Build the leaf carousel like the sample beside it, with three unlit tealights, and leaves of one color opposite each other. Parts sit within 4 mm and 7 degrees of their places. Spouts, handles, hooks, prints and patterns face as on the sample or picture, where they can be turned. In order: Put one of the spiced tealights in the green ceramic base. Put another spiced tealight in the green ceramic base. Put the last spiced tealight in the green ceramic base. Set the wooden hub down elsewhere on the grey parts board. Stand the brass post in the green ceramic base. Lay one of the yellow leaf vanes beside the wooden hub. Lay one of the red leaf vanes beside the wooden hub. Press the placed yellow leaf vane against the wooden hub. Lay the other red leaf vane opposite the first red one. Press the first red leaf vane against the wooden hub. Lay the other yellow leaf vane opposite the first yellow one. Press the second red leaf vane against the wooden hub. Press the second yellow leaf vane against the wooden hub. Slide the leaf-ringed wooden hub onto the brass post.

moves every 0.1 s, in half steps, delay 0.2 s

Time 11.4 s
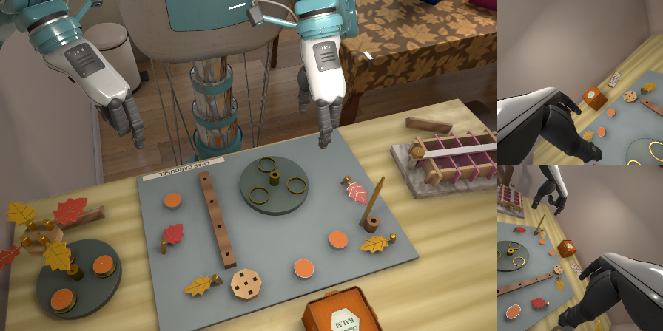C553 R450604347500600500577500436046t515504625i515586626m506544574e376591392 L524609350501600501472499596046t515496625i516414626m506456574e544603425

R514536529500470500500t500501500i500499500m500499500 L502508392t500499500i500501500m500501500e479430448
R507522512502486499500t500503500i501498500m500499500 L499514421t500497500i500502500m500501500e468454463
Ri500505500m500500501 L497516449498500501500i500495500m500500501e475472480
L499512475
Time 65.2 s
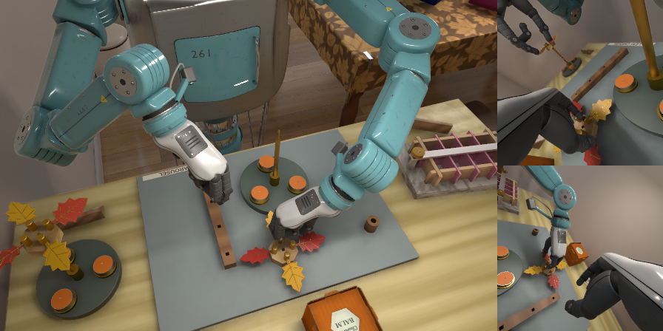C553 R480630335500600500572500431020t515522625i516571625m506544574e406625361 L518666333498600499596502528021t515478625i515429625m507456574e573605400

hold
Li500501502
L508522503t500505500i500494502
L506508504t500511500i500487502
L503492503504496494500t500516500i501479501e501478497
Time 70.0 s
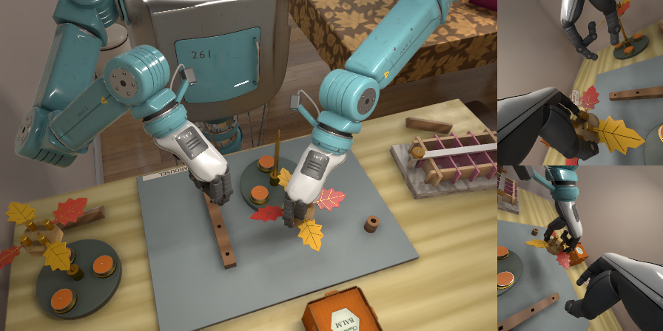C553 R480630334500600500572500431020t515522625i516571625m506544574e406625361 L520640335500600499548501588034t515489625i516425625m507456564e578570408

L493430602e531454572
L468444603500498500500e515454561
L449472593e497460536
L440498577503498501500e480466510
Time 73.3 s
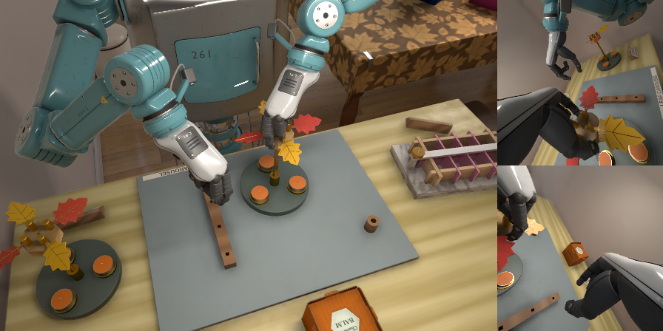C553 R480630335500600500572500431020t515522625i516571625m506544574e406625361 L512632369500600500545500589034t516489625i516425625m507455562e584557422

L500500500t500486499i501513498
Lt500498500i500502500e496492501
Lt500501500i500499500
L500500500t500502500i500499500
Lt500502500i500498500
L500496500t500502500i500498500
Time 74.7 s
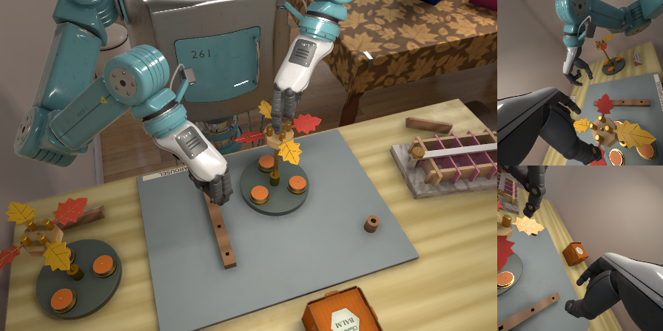C553 R480630335500600500572500431020t515522625i516571625m506544574e406625361 L517615368500600500545500589047t516496625i515411625m507457572e587553431

L606484490499500498500e539538549
L593496491
L566510493
L539520495
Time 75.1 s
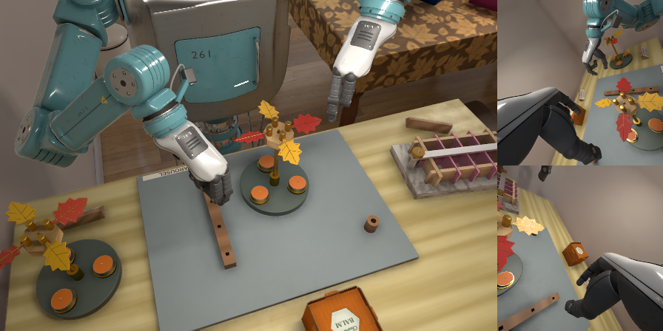C553 R480630335500600500572500431020t515522625i516571625m506544574e406625361 L539608366499600500545501589047t516496625i515411625m507456574e598560444

L516516498
hold
hold
L500500500
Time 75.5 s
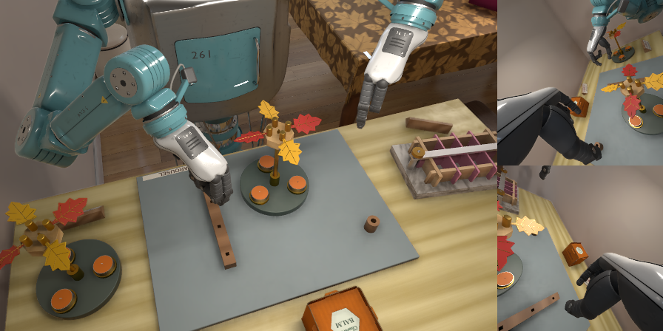C553 R480630335500600500572500431020t515522625i516571625m506544574e406625361 L549611366500600500545500589047t516496625i515411625m507456574e601565447

hold
hold
hold
hold
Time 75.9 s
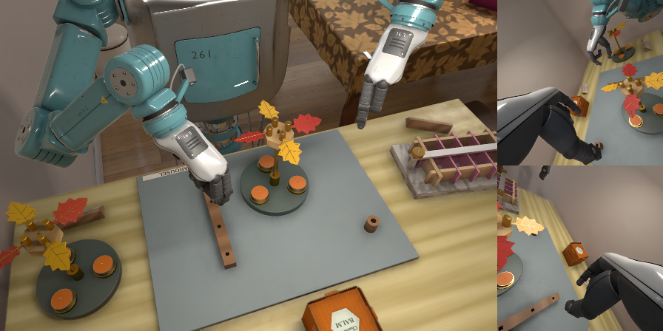C553 R480630335500600500572500431020t515522625i516571625m506544574e406625361 L549611366500600500545500589047t516496625i515411625m507456574e601565447

hold
hold
hold
hold
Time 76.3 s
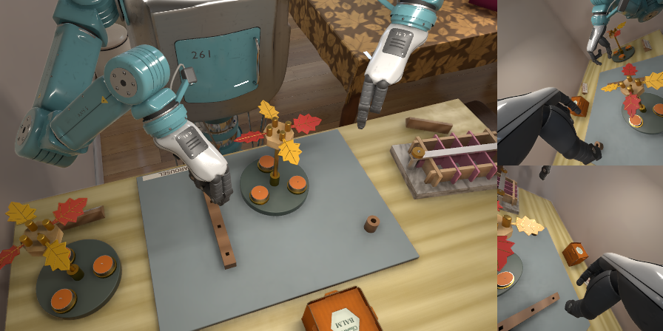C553 R480630335500600500572500431020t515522625i516571625m506544574e406625361 L549611366500600500545500589047t516496625i515411625m507456574e601565447

done
